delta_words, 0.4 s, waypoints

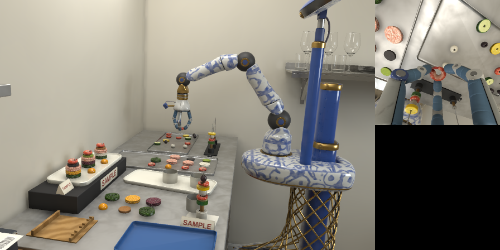R -20 366 1760, -1 100 0, 21 1 98, 29, tips 0 -22 146, 20 12 146, -20 12 146. Base. Camera 498, 1 20 98, 100 -4 0

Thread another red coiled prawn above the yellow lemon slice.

R right 139 up 77 near 28 tipright 1 close 14t500504498i494497498m506497498 B500500500
